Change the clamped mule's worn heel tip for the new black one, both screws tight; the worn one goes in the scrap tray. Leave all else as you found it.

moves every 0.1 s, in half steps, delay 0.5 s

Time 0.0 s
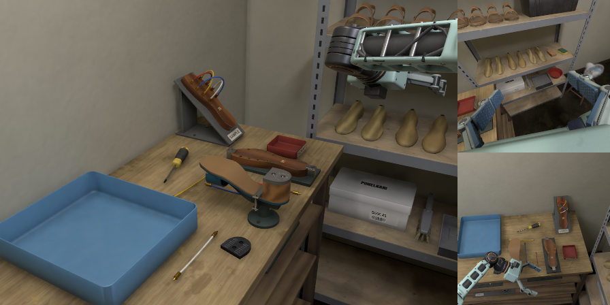C527 R597571472566545560572482434138e597526357

hold
B504500501
B513500504
B526499509
B539499513
B550499516
B557500519
B562500521
B563499521
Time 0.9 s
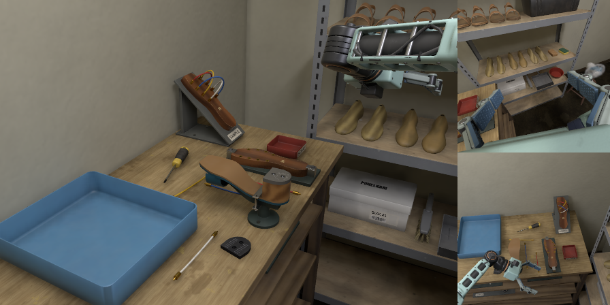C527 R592571475565545561573482435138e594526360

B562499520
B557500518
B550500516
B541499514
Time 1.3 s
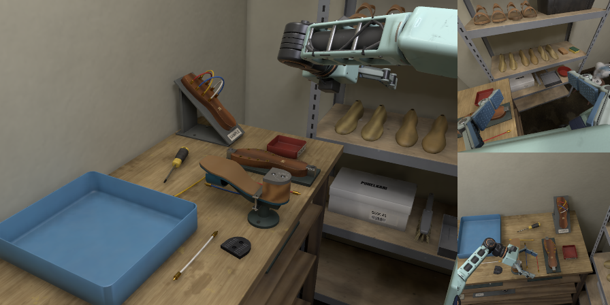C527 R568571485562545564577482439138e576526371

B529499510
B516500506
hold
hold
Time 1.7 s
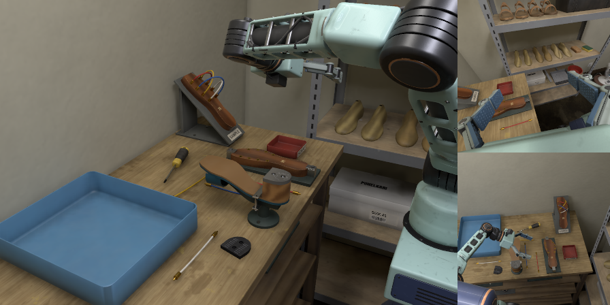C527 R540571496558545568580481443138e557526381

hold
hold
hold
hold
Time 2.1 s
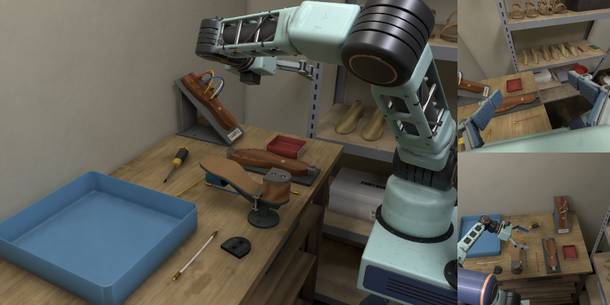C527 R534571498557545569581481445138e550526385

hold
R500498500
R500494500502502504500
R500486502506504510500e512490504
R502480504508506516500e520482506
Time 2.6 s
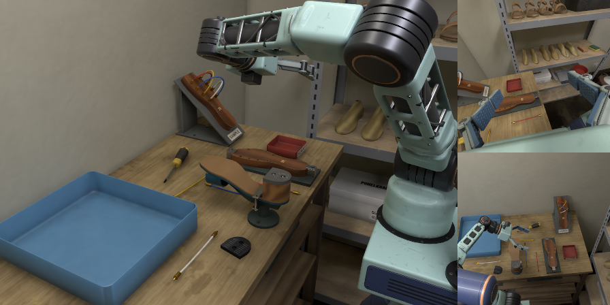C527 R534571498557545569581482445138e551526384

R504472504512508522500e526476509
R504466506513510526500e532472511
R506462508515512532500e538470517
R510460512515516538500e544466521
R516458516517520540500e545464527
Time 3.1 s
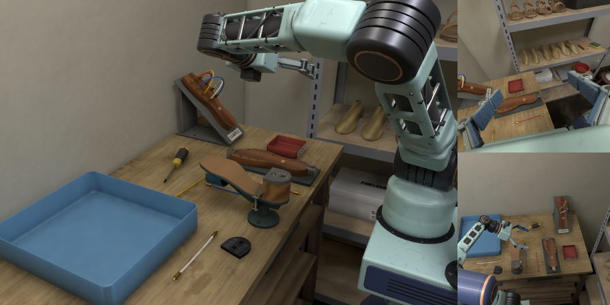C527 R534568498555547569581492441138e553524385

R520456522517524544500e549462535
R525458529517526546500e553462541
R531462533517532548500e555462547
R533468539517536550500e555464557
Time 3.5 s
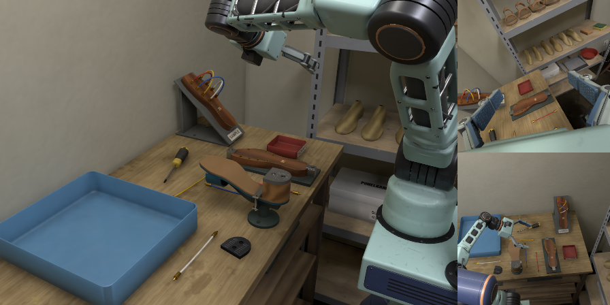C527 R535560500550552569574515435138e561517389

R533474547517540554500e557466565
R525482555515540556500e554468575
R507492560511540558500e552472587
R481502566507538562500e546480597
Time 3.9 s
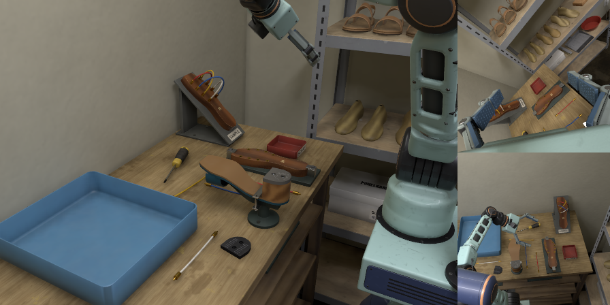C527 R541551506544560567549546426138e573509398

R457512567503534564500e536488601
R439522569499534562500
R429534566495536558500
R421548568493540554500e490512606
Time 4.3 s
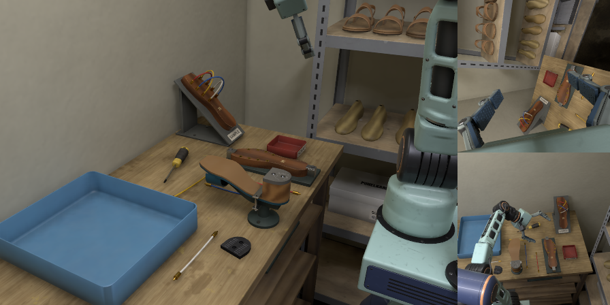C527 R545547519533573560495565424138e585502414

R417562564491542548500e470520599
R405576558489544542500e452530597
R403588554489544536500e442536591
R403594544491544530500e434542575
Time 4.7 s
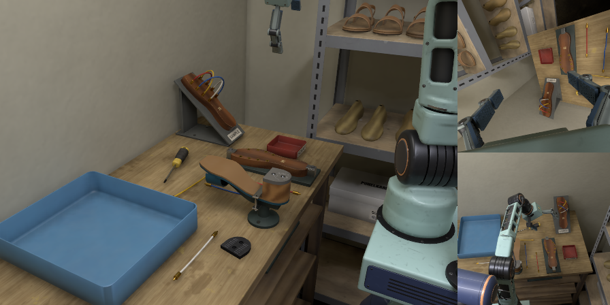C527 R534551532515584553452553430138e590501438

R403600532493544524500e425548564
R404602522496542520500e419552550
R408602514500540516500e415554536
R410602504502538512500e413556524
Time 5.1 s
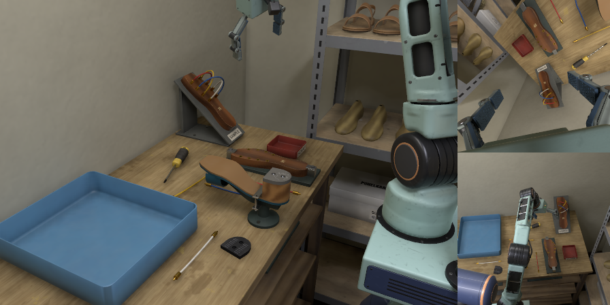C527 R515567545504591542419527448138e580507460

R412600496504534510500e414558512
R418594490506532508500e418558502
R426586484508528508500e426554494
R432578481510524506500e434550487
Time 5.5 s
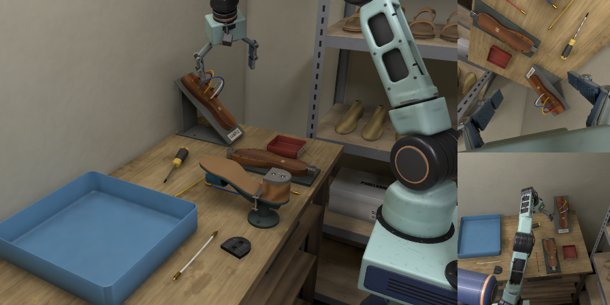C527 R494589550504593537403513477138e562519472

R440570479510520506500e440548481
R446562479510518506500e446544479
R452552479510514504500
R458542481510510504500
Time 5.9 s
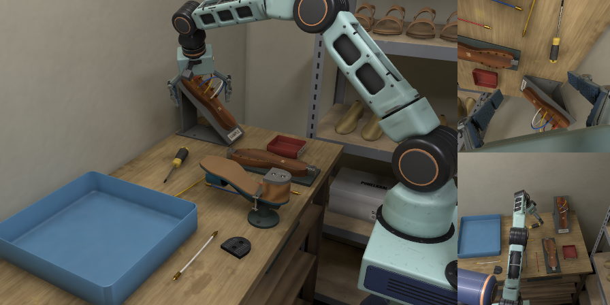C527 R476611548508592538400508502138e543533474

R468536483508508504500
R476526485506506504500
R482518490504504502500
R490510494
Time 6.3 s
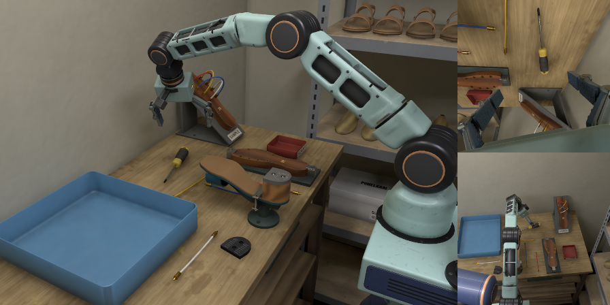C527 R463626543511589544402503518138e531544470

R498504498502500500500
hold
hold
hold
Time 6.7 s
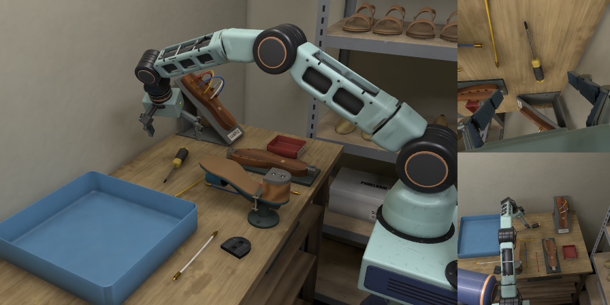C527 R459631540511588547403500522138e526549467

R498506502
R496512504500500500460
R494524504500500500460
R494530506500500500460
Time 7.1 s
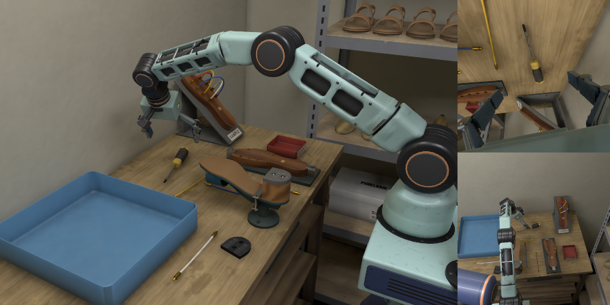C527 R458631540511587547403500522138e526549467

R492534506500500500460
R492532506500500502460
R496524504500500502460
R498514504500500500471
R498506502
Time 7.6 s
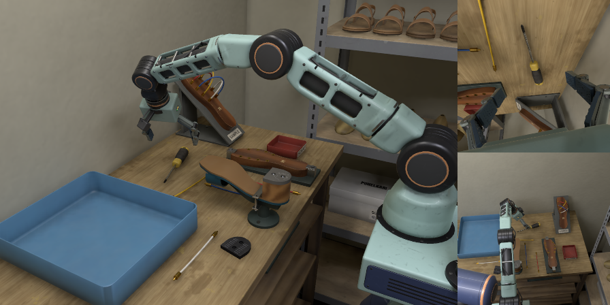C527 R457636541511587547403500522114e524552468

hold
R500500500
hold
R500502502
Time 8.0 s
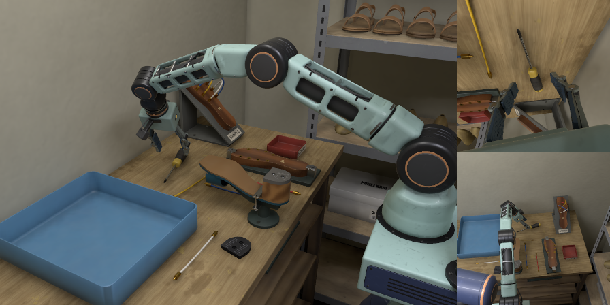C527 R456641542511587547403500523056e523556469

R504506514
R509514530
R515522548
R517526556
R515532556
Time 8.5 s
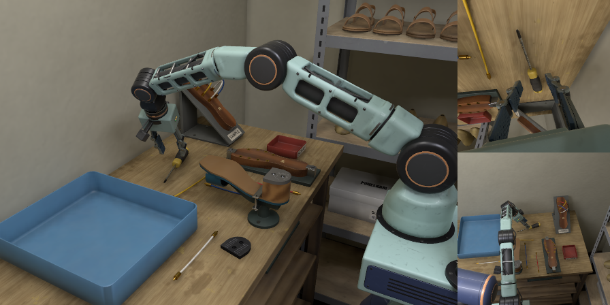C527 R456641542511588547403500523056e523557469

R513534548
R507536532
R504534518
R502524506
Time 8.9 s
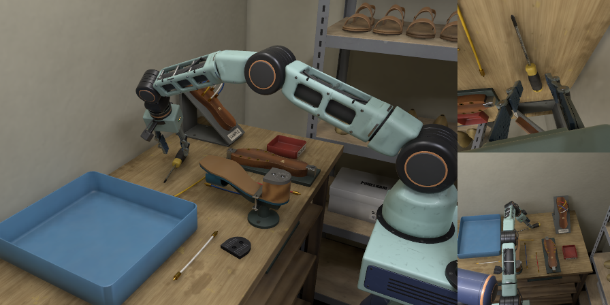C527 R459646553511588547403500523056e523562474

R502512502
hold
hold
R498500500500500500472
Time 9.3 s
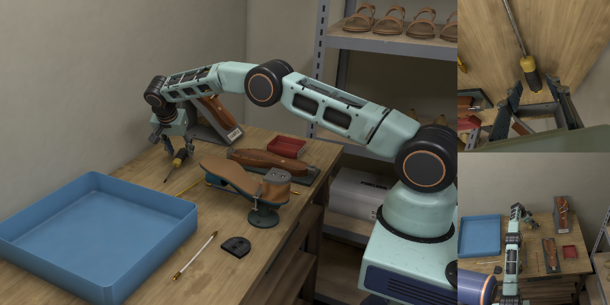C527 R460654559511588547403500523056e523571478

hold
hold
hold
hold
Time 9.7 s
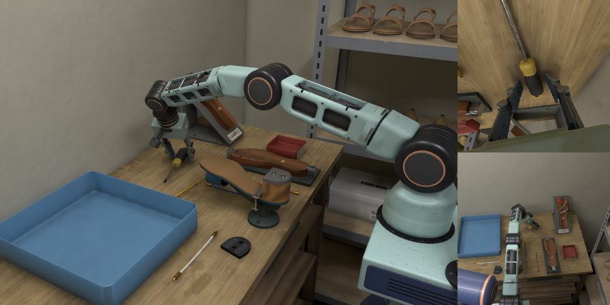C527 R461655559511587547403500523056e523571478

hold
hold
hold
R502492500
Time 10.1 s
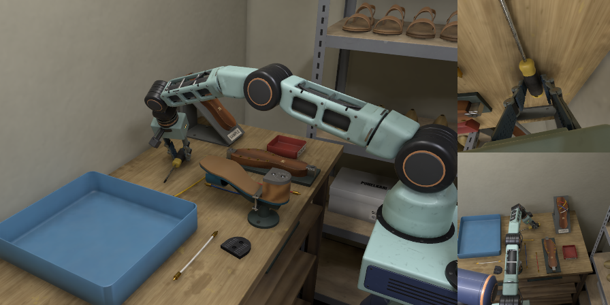C527 R460655559511587547403500523033e523572478

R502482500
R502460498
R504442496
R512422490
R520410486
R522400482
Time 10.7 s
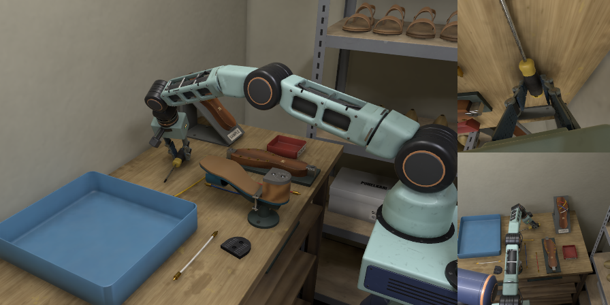C527 R461653559511587547403500522032e523570478

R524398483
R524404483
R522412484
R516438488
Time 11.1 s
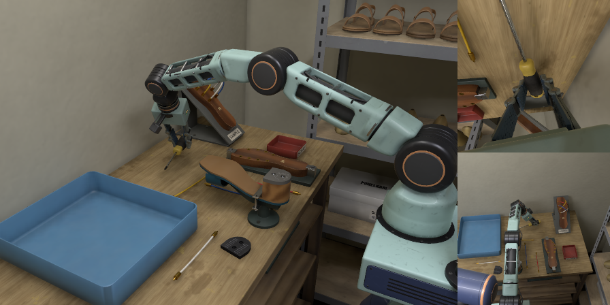C527 R464635557510587547403500522032e527557476

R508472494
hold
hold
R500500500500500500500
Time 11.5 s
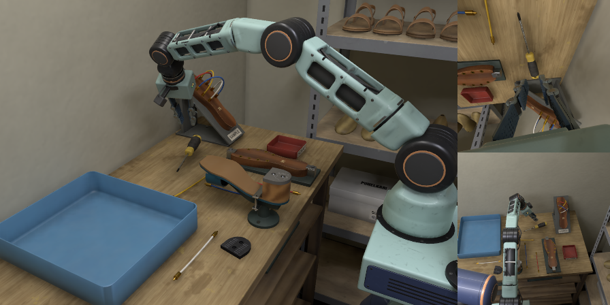C527 R468616554510587547402499522028e533543471

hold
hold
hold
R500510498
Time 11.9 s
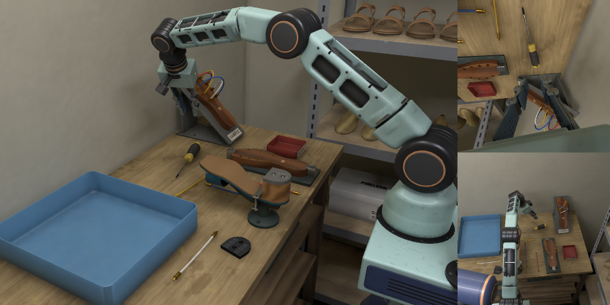C527 R469613553511588547403500522028e534541471

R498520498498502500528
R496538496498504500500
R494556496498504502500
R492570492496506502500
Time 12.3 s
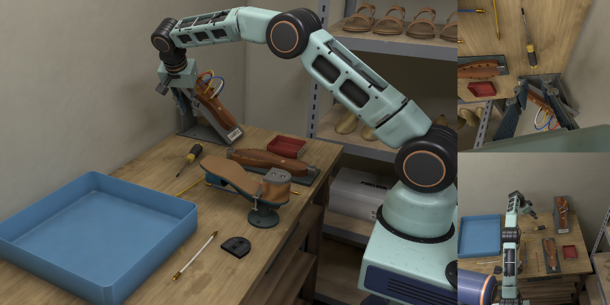C527 R469613553511588547403500522028e534541471

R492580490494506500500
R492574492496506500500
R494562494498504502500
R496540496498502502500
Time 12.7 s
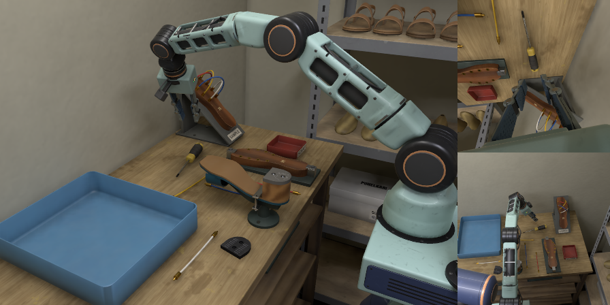C527 R468620552511588546403500525048e532543471

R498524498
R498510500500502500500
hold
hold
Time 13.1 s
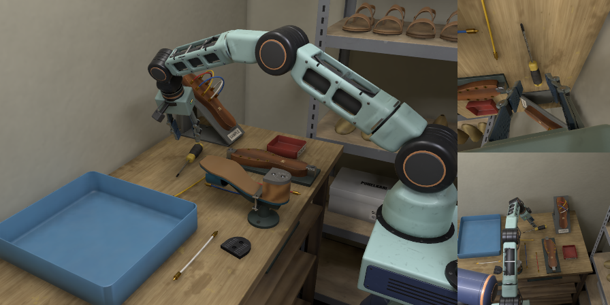C527 R467636550513590542404500529056e528551473

hold
R506508514
R509518532
R515530548
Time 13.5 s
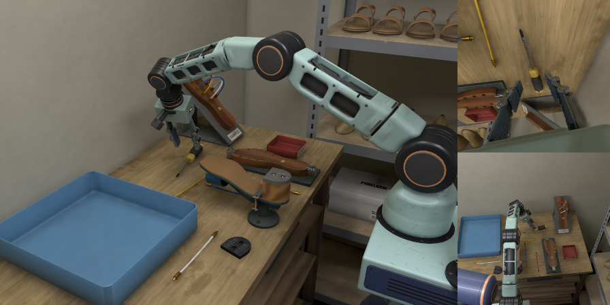C527 R466639550513590542405500530056e527553473

R517534554
R517538554
R515538548
R511540534
R506536520
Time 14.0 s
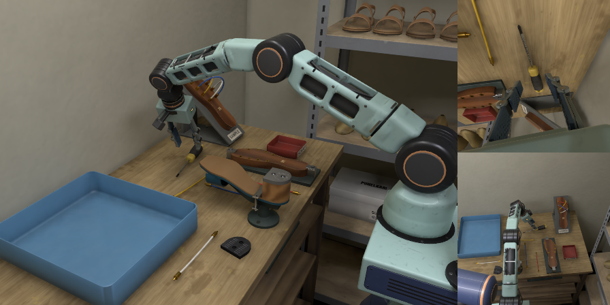C527 R468642554513590542405500530056e527557477

R502526508
R500512502
hold
hold
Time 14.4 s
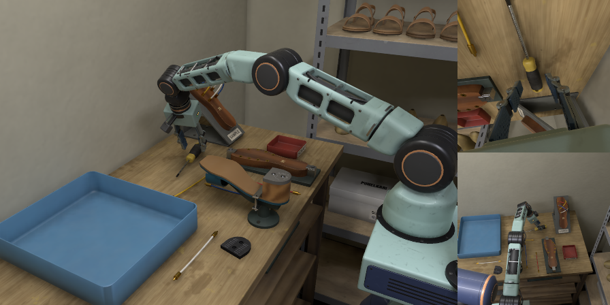C527 R471650566514590542405501530056e528567483

hold
R500500500500500500472
hold
hold
